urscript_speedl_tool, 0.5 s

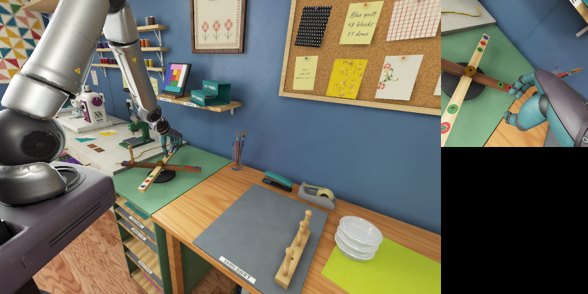R -213 377 787, 0 100 0, 36 0 93, 32, tips 15 23 124, 24 70 126, 6 71 125, -10 40 66, -21 39 60. Base. Camera 1328, 1 40 92, 100 -2 0

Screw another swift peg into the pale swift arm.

speedl(in_tool([-0.263, -0.022, -0.001, 0.01, -0.01, 0.45]), a=5)
rq_move(169)
set_thumb([0.000, 0.000, 0.000])
set_index([0.000, 0.000, 0.000])
set_middle([0.000, 0.000, 0.000])
set_ring([0.000, 0.000, 0.000])
set_little([0.000, 0.000, 0.000])
set_base([0.000, 0.000, 0.000])
